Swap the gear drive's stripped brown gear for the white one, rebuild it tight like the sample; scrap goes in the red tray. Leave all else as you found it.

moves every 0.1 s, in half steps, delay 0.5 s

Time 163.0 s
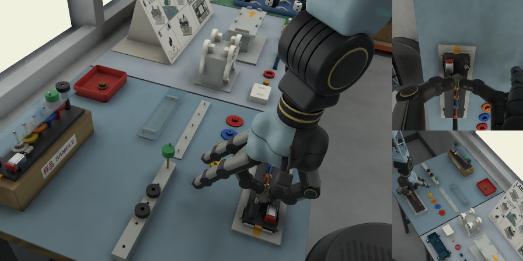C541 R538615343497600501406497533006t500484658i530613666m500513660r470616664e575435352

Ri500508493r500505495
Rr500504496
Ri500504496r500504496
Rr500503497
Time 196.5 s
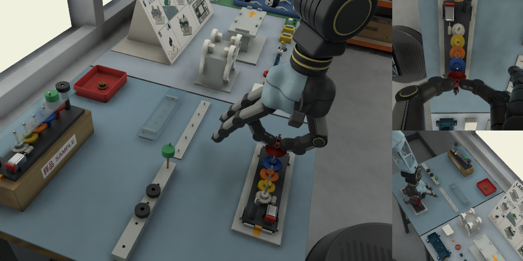C541 R546608367496600502406496533006t500483658i530609668m500512660r470610668e590431372

Re504510502
hold
hold
hold
hold
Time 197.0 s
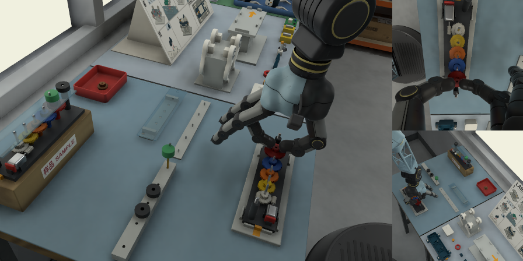C541 R546610367497600502406496533006t500483658i530609668m500512660r470610668e590432372

Rt500502499i500501500m500497499
Rt500501500m500499500
Rt500499500i500499500m500501500
Ri500499500
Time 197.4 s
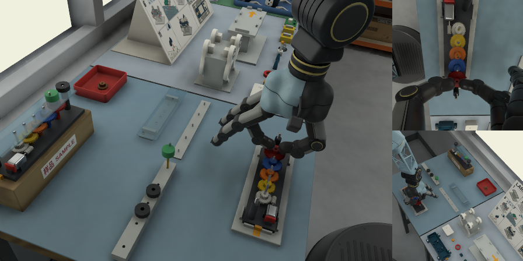C541 R546610367496600502406496533006t500483658i530609668m500512660r470610668e591433372

Rt500498500m500502500
Rt500496500i500507496m500505500r500506496
Rt500498500i500509494r500510493
Ri500510493r500511492
Ri500509493r500508493
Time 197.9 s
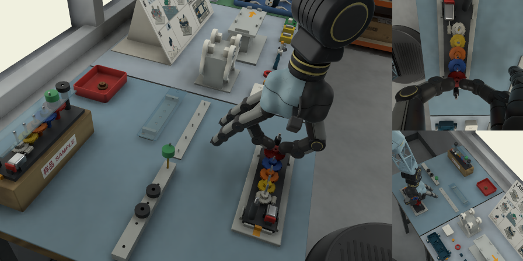C541 R546610367496600502406496533007t500483658i530609668m500513661r470610668e591433372

hold
Ri500504497r500504496
hold
Ri500501499
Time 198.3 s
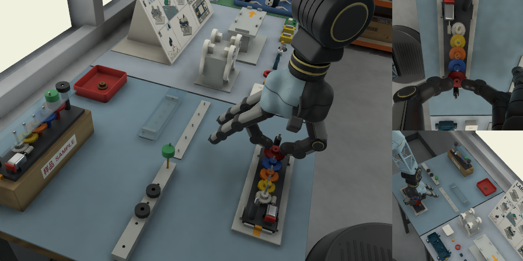C541 R546610367496600502406496533014t500480658i530616664m500517661r470618663e591433372

Rt500499500m500501500
R500484500t500496500m500504500
R500470502t500492500i500503497m500508499
R489468509t500489500m500510499
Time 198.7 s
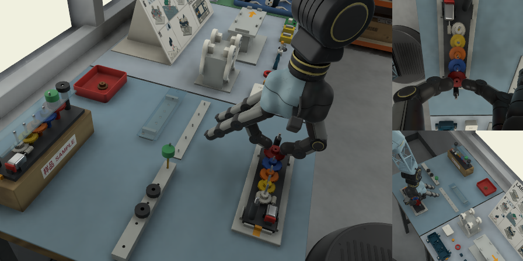C541 R546610367496600502406496533015t500480658i530624657m500518661r470620661e591433372

R474480519t500488502m500511500
R449492534t500491501
R430496546m500505500
R419500553t500498499i500503497
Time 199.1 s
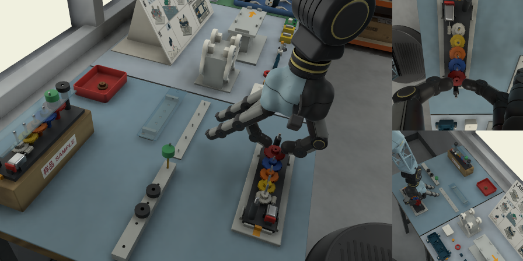C541 R546608367497600502406496533019t500478658i530622659m500520661r470620661e592433372

R417500555498500500500
R418500557
R416498557500500500500
R415500555
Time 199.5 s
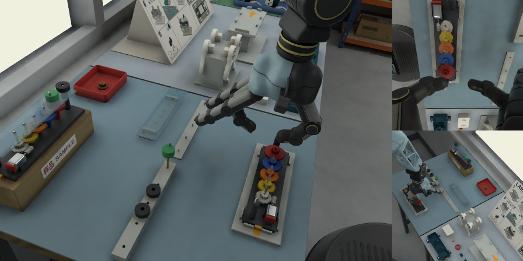C541 R539605372497600502406496533041t500467659i530623659m500531660r470620661e594431376

R415500555500500500500
R418502557
R417506555500500500500
R425516548
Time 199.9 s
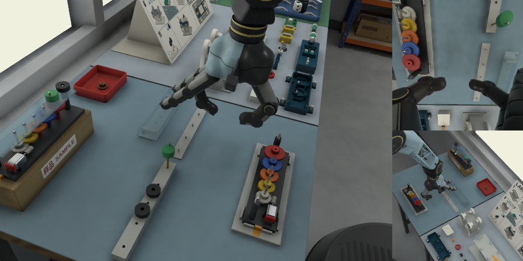C541 R521605384497600501406497533044t500465658i530622659m500533660r470620661e588438386

R436526543
R457534531
R476534517
R490522505
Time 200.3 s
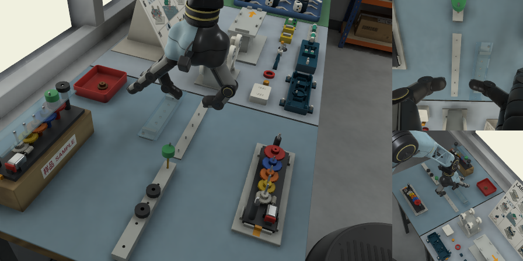C541 R503605396499600500406498533044t500465658i530622659m500533660r470620661e582447393

R498508502
hold
R500500500500500500500
hold
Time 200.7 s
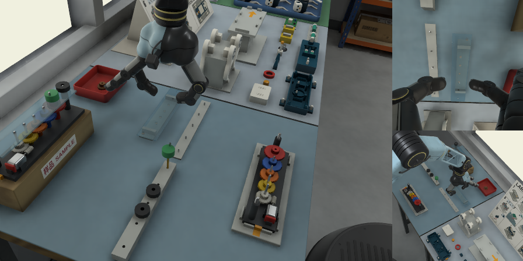C541 R491611403499600500406499533044t500465658i530622659m500533660r470620661e574458399

hold
R500514500
R500530500
R500540500
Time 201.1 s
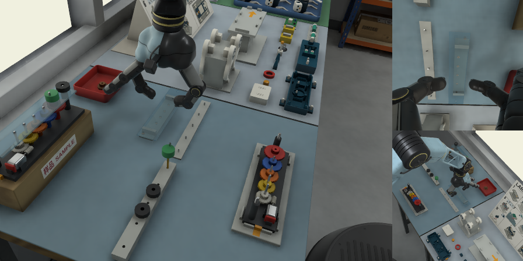C541 R491613404498600501406498533044t500465658i530622659m500533660r470620661e572460399

R502534500
R502520500
hold
hold
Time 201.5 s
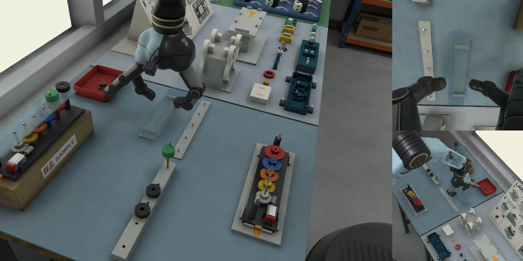C541 R491615404499600501406499533044t500465658i530622659m500533660r470620661e572461399

Rt500504500i500503498m500498500
Rt500507500m500495500
hold
Rm500495500
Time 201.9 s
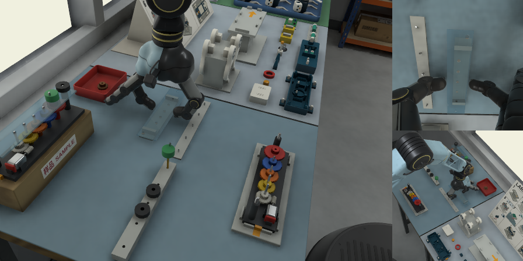C541 R491621404499600500406499533044t500465658i530622659m500533660r470620661e569465399

Rt500499499m500498499r500504496
Rt500501498i500494505m500496498r500501499
R500496500i500493506m500496498r500497503e503500506
R500478500t500503499i500492506m500496499r500495504e511488505
R500456500i500492506r500495504e520474500
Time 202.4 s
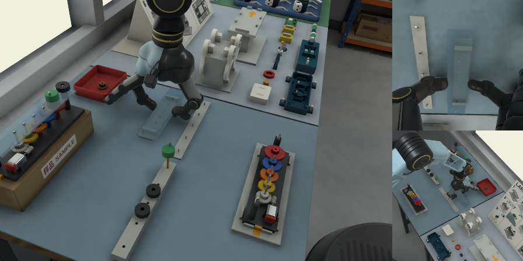C541 R491621404499600501406499533036t500470658i530624657m500530660r470620661e569465399

R504440496i500492506r500495503e526462495
R513436489i500492505m500495498r500496503
R529440473i500492505r500497502
R546450455i500492505r500495503
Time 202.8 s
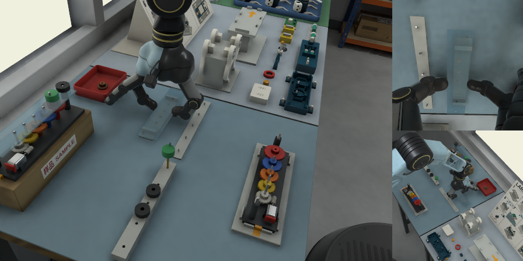C541 R491620404499600501406499533036t500470657i530620660m500529660r470618663e569465400

R560462439i500493504r500497502
R569474432i500494504r500497502
R575486428i500496502r500496502
R575494428r500498501
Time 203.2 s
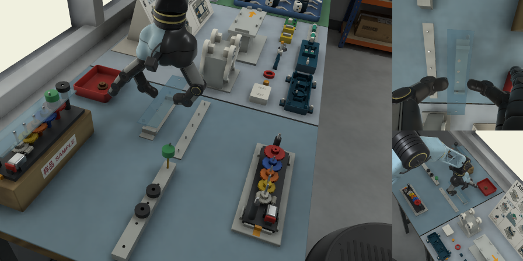C541 R492609403498600501406498533036t500470658i530611667m500529660r470612667e574457399

R575498428r500498501
R575498428r500497501
R575500428
R575500428r500497502e524472463
